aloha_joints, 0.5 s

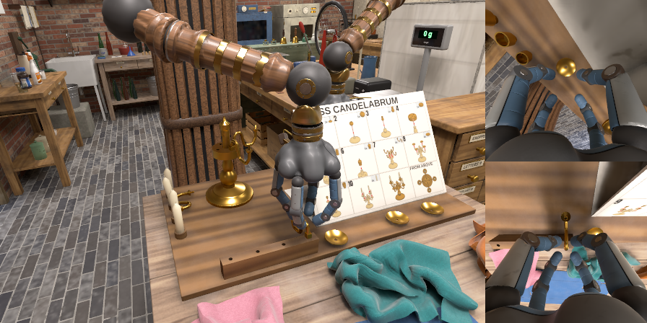R joints 6 68 -95 55 71 -72 9, 786 45 103, 5 0 -100, 71 70 4, 31, tips 0 -26 179, 25 0 179, 0 25 179, -25 0 179. L joints 59 85 -132 120 61 -57 -102, 483 303 100, 0 0 -100, 99 13 0, 64, tips 0 41 179, 42 0 179, 0 -42 179, -41 0 179. Torso joints 562. Base. Camera 1278 -249 515, -86 27 -44, 32 95 -4
[1.037, 1.488, -2.307, 2.092, 1.066, -1.002, -1.777, 0.33, 0.000, 0.041, 0.179, 0.042, 0.000, 0.179, 0.000, -0.042, 0.179, -0.041, 0.000, 0.179, 0.108, 1.179, -1.651, 0.966, 1.236, -1.253, 0.153, 0.16, 0.000, -0.026, 0.179, 0.025, 0.000, 0.179, 0.000, 0.025, 0.179, -0.025, 0.000, 0.179, 0.562, 0.000, 0.000, 0.000]

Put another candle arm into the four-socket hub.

[1.037, 1.488, -2.307, 2.092, 1.065, -1.002, -1.777, 0.33, 0.000, 0.042, 0.178, 0.042, 0.000, 0.179, 0.000, -0.042, 0.178, -0.041, 0.000, 0.179, 0.083, 1.164, -1.668, 0.907, 1.245, -1.211, 0.130, 0.16, 0.000, -0.026, 0.179, 0.026, 0.000, 0.179, 0.000, 0.026, 0.179, -0.025, 0.000, 0.179, 0.562, 0.000, 0.000, 0.000]
